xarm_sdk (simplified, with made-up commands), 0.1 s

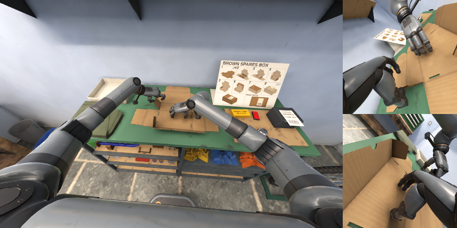R 601 -10 19, 19 1 -98, 10 99 3, 64, tips 15 6 123, 27 88 124, 6 86 125, -16 87 121. L 701 142 61, 28 -19 -94, -27 92 -27, 25, tips 18 -19 106, 27 -77 109, 6 -44 75, -13 -40 67. Base. Head 4 50. Camera 121 7 609, 64 4 -76, 7 -100 0
right.set_servo_cartesian([600.8, -10.2, 19.2, 178.4, 10.8, 174.0])
right.set_gripper_position(568)
right.move_thumb(14.9, 6.1, 122.9)
right.move_index(27.3, 87.9, 123.9)
right.move_middle(5.6, 85.6, 124.7)
right.move_ring(-16.1, 86.7, 121.1)
left.set_servo_cartesian([700.9, 141.8, 61.1, -164.1, 12.2, -160.3])
left.set_gripper_position(222)
left.move_thumb(17.7, -18.8, 106.3)
left.move_index(26.7, -77.1, 109.2)
left.move_middle(5.6, -43.7, 74.8)
left.move_ring(-13.1, -40.1, 67.1)
base.move(0.0, 0.0, 0.0)
head.move(4.1, 50.1)

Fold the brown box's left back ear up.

right.set_servo_cartesian([597.1, -15.3, -3.0, 180.3, 9.7, 174.8])
right.set_gripper_position(546)
right.move_thumb(17.2, 7.6, 123.3)
right.move_index(27.4, 85.2, 125.1)
right.move_middle(5.6, 85.8, 124.8)
right.move_ring(-16.5, 87.0, 121.1)
left.set_servo_cartesian([703.3, 114.3, 56.7, -170.8, 12.0, -161.8])
left.set_gripper_position(228)
left.move_thumb(19.5, -18.1, 106.3)
left.move_index(26.9, -77.6, 109.2)
left.move_middle(5.6, -43.7, 74.7)
left.move_ring(-13.1, -40.1, 67.2)
base.move(0.0, 0.0, -0.1)
